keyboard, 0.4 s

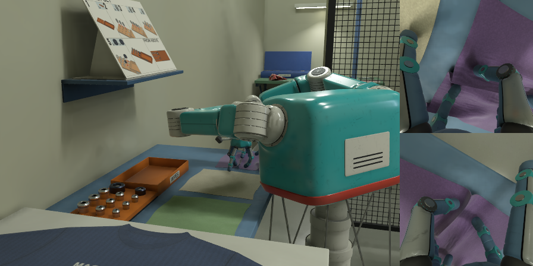R 222 477 1737, 0 100 1, 81 1 -58, 29, tips 0 -22 121, 87 0 116, 0 20 121, -84 0 118. L 156 476 1561, 1 100 1, -82 0 58, 30, tips 0 23 121, 84 0 118, 0 -21 121, -85 0 117. Base. Camera 488, 0 22 98, 100 1 0

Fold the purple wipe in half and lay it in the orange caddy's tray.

R> z16 thumb 0 -6 1 index 6 0 -5 middle 0 8 1 ring -6 0 -5 L> d1 r1 w1 z15 thumb 0 7 2 index 11 0 -8 middle 0 -8 1 ring -10 0 -8
